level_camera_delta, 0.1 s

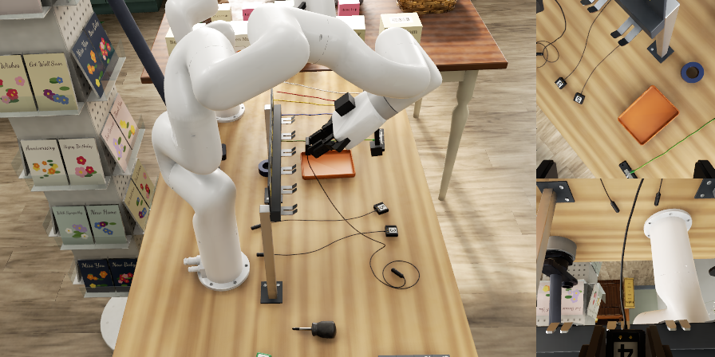R 69 726 907, -78 63 2, -4 -2 -100, 29. L 75 648 1144, 0 95 -31, -70 21 68, 89. Camera 1017, -4 67 74, 100 6 0

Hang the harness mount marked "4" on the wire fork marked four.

R493494507502498502471 L500500500500500500500
